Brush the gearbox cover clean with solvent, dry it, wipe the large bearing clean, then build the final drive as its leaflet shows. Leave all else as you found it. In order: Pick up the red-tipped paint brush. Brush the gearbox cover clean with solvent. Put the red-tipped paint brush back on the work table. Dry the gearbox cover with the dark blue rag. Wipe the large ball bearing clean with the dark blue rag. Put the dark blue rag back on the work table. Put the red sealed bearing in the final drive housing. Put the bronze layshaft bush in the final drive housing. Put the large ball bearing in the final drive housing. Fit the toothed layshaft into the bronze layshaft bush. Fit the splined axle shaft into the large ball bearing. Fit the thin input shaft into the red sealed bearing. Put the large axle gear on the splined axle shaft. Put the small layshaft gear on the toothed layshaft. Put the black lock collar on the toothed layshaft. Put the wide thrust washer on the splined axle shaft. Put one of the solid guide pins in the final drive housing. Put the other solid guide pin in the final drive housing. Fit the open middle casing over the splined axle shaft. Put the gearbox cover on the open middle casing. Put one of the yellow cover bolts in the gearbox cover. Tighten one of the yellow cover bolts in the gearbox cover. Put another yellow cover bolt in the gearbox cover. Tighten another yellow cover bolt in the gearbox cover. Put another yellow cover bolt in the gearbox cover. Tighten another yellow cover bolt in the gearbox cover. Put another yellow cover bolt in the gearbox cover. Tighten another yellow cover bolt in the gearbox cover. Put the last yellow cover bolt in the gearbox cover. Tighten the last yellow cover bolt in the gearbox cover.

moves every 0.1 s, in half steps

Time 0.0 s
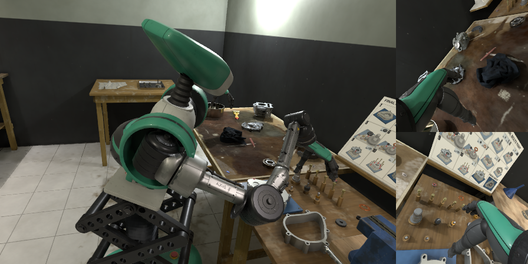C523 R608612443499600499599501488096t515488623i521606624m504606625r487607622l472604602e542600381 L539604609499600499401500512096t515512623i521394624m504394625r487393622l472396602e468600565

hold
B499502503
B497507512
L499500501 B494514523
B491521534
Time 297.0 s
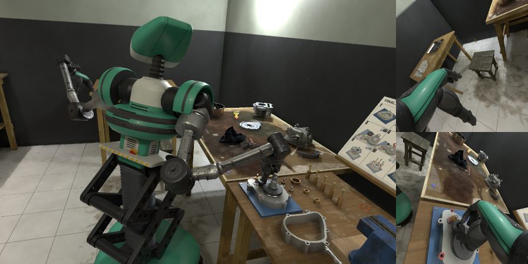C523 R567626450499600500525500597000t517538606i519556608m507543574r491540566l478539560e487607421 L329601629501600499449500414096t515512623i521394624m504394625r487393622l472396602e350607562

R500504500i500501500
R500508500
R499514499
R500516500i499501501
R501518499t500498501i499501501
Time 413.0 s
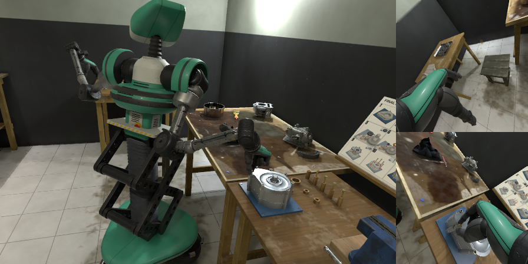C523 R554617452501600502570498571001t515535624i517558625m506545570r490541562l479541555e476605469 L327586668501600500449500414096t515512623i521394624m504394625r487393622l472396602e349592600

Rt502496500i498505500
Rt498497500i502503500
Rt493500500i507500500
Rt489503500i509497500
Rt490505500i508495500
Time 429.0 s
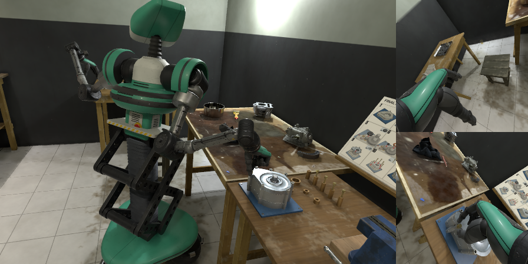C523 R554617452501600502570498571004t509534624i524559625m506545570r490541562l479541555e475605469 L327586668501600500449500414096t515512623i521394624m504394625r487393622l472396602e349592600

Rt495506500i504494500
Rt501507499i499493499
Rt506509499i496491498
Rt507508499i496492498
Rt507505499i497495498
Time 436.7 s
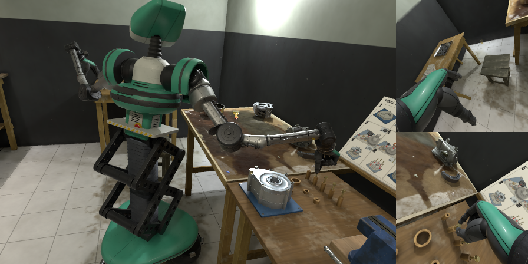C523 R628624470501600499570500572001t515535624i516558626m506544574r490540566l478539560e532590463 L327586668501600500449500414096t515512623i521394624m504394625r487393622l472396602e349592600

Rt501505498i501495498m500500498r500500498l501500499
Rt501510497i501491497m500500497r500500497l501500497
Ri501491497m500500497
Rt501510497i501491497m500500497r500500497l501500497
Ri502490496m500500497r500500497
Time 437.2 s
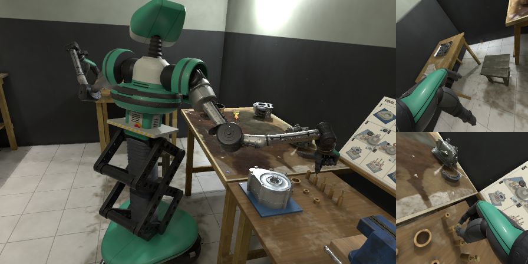C523 R628624470500600499570500572000t515536624i516557625m506544570r490540562l479539556e532590463 L327586668501600500449500414096t515512623i521394624m504394625r487393622l472396602e349592600

Rt500508498i501492497m500500497l501501498
Rt500504499i501495499m500500497r500500497l500500498
Rt500503499i500497499m500500497l500501498
R500496500t500504499r500501498
R500474500
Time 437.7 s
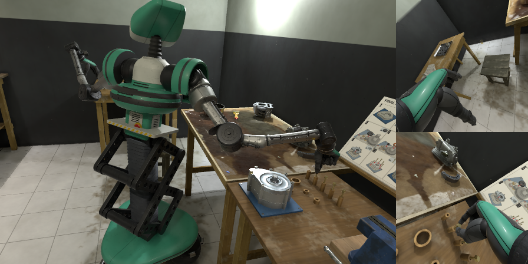C523 R628624470500600499570500572001t515535624i516558625m507544566r490540559l479540553e532590463 L327586668501600500449500414096t515512623i521394624m504394625r487393622l472396602e349592600

R497446500r500502500
R489422497
R476416489
R440432473501500501500i501495499m500500501l500500501
R406456459t500506498i501494498m500501500
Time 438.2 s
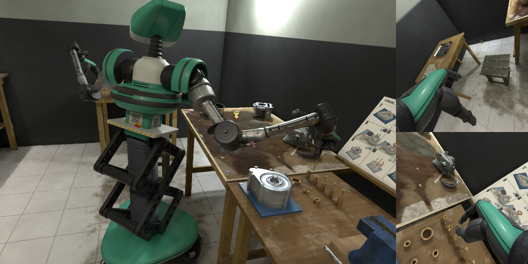C523 R619606466501600500570500572000t515535624i516558625m507544567r490542559l479540554e530587460 L328586668501600500449500414096t515512623i521394624m504394625r487393622l472396602e349592600

R386468449t500507498i501493498m500500499r500501499l500501499
R384472449503500503500t501508498i501492498m500501498r500501498
R391474451t501509497i501491497m500500497r500501497l500501498e423510481
R400480456t501510497i502490497e419492473
R427494467i502490496l500500499e433490480
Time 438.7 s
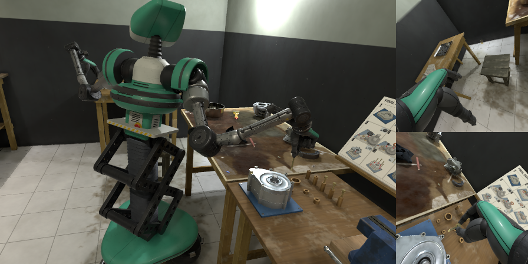C523 R592599454500600501570499571000t515536624i516557625m507545563r490543557l478542552e509591454 L327586668501600500449500414096t515512623i521394624m504394625r487393622l472396602e349592600

R454506479
R479508492
R494506497t500506498i500494498
R500502500501500501500t500503499i500497499m500500501r499500500
Rm500500502r499499501l501500501
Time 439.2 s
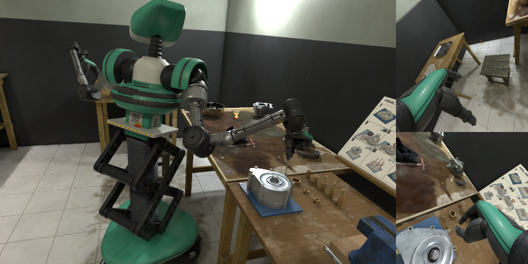C523 R588600452499600502570499571000t515535624i516557625m507544564r490543556l478541551e504591453 L327586668501600500449500414096t515512623i521394624m504394625r487393622l472396602e349592600

Rr500499502l501499502
R501504499502500496500m500500502
R503508497505500493500
R503506497505500493500
R500504497
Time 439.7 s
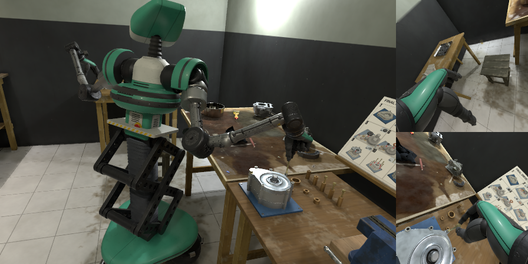C523 R588601452503600504570495571000t515536624i516558625m507544566r490542558l479540553e503593454 L327586668501600500449500414096t515512623i521394624m504394625r487393622l472396602e349592600

R499504499
R500504500
R500504500
R500504500
hold
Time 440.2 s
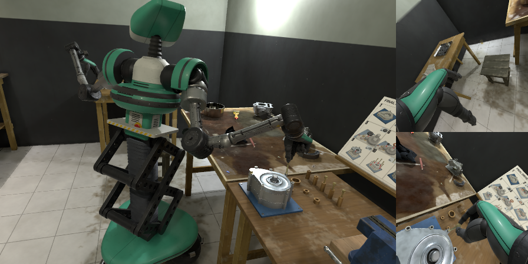C523 R588602452503600504570495571000t515536624i516558625m507544566r490542558l479540553e503593455 L327586668501600500449500414096t515512623i521394624m504394625r487393622l472396602e349592600

hold
hold
R500510500
R500520500
R500528500
R500530500
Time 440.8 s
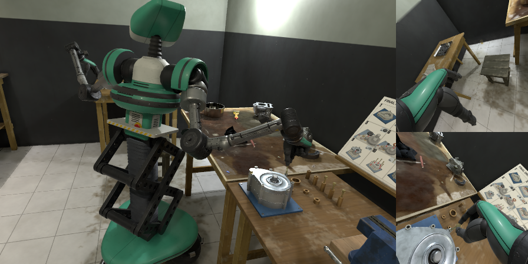C523 R588607452503600504570495571000t515536624i516558625m507544566r490542558l479540553e502595456 L327586668501600500449500414096t515512623i521394624m504394625r487393622l472396602e349592600

R500534500
R500534500
R500532500
R500528500
R500520500
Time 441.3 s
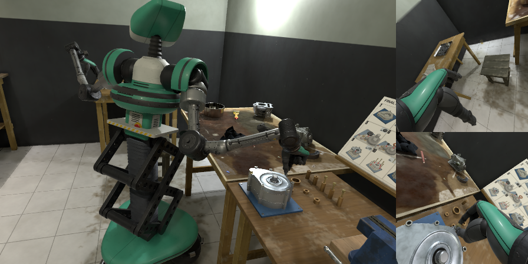C523 R588615452503600504570495571000t515536624i516558625m507544566r490542558l479540553e500598458 L327586668501600500449500414096t515512623i521394624m504394625r487393622l472396602e349592600

R500510500
R500504500i501495498m500500501r500500501l500500501
Rt501504499i501494498
Rt501505499i501493498m500500499r500500499l500501500
Rt501506498i501492498m500500498r500501498l500501498
Rt501507498i501493498m500500501r500500501l500500501
Rt500498499i500501499m500500503r500499503l500499502
Rt500495500i501505500m500500504r500499504l500499503
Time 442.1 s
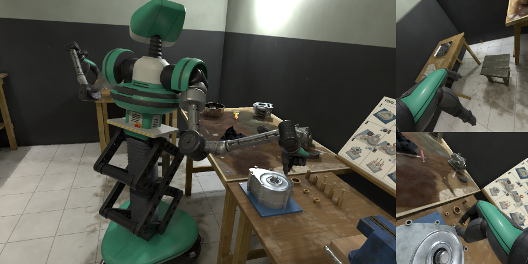C523 R588616452503600504570495571000t515536623i516558625m507544567r490542560l478541554e500598458 L327586668501600500449500414096t515512623i521394624m504394625r487393622l472396602e349592600

Rt497496500i503504500m500500503l501499503
Rt493499500i507501500m500500503r500500502
Rt490503500i509497500r500500502
Rt491505500i508495500m500500502r500500502l500500501
Rt496506500i503494499l500500501
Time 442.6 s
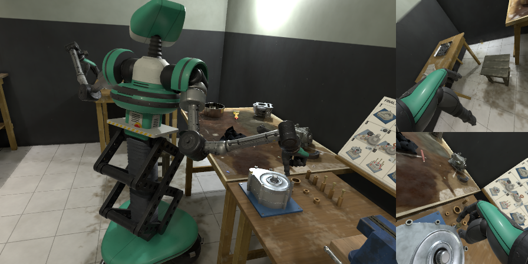C523 R588616452503600504570495571001t505535623i526559625m507544572r490541564l479540557e500598458 L327586668501600500449500414096t515512623i521394624m504394625r487393622l472396602e349592600

Rt502507500i498493499m500500501r500500501l500500501
Rt507508499i496492498m500500501r500500501l500500501
Rt508505500i496494499
Rr500500501
Rt507503499i497495498m500500501
